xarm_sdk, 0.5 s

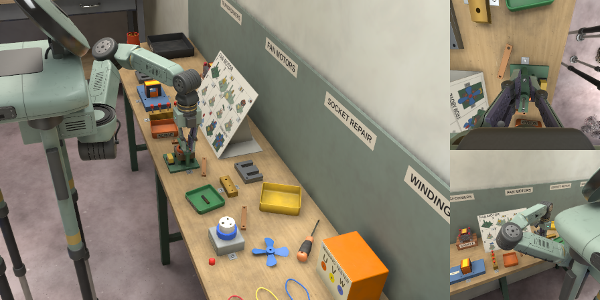R 524 16 107, 0 0 -100, -100 -6 0, 14. Base. Camera 186 -1276 1037, 28 76 -58, 95 -32 3
arm.set_servo_cartesian([524.4, 15.7, 107.2, 179.9, 0.0, -86.4])
arm.set_gripper_position(101)
base.move(0.0, 0.0, 0.0)

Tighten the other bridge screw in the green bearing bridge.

arm.set_servo_cartesian([524.5, 16.0, 95.3, 179.9, 0.0, -86.6])
